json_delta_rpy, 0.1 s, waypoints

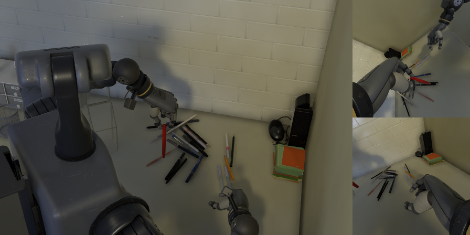R 485 80 68, -22 79 -58, 96 27 0, 18, tips 15 24 124, 15 70 125, 6 43 74, -10 41 66, -22 39 60. L 411 276 246, 6 11 -99, -83 55 1, 0, tips 15 -37 124, 16 -59 125, 6 -45 63, -10 -42 56, -22 -42 51. Camera -167 -720 1190, 41 67 -62, 85 -52 1

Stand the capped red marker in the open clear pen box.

{"right": {"position": {"x": 0.1, "y": -0.1, "z": -0.2}, "rotation": {"roll": 0.5, "pitch": 0.3, "yaw": -0.1}, "thumb": {"thumb_x": -0.5, "thumb_y": 0.3, "thumb_z": 0.0}, "index": {"index_x": -0.1, "index_y": 0.0, "index_z": 0.0}, "middle": {"middle_x": -0.1, "middle_y": 0.3, "middle_z": -0.2}, "ring": {"ring_x": 0.0, "ring_y": 0.0, "ring_z": -1.7}, "little": {"little_x": 0.7, "little_y": 0.3, "little_z": -0.2}}, "left": {"position": {"x": -38.5, "y": 90.5, "z": 26.7}, "rotation": {"roll": 1.6, "pitch": -0.7, "yaw": 6.6}, "thumb": {"thumb_x": 2.0, "thumb_y": -12.0, "thumb_z": -4.0}, "index": {"index_x": 1.7, "index_y": 12.0, "index_z": -4.1}, "middle": {"middle_x": 0.0, "middle_y": 0.0, "middle_z": -0.1}, "ring": {"ring_x": -0.1, "ring_y": -0.3, "ring_z": -0.3}, "little": {"little_x": 0.7, "little_y": 1.0, "little_z": 0.8}}}
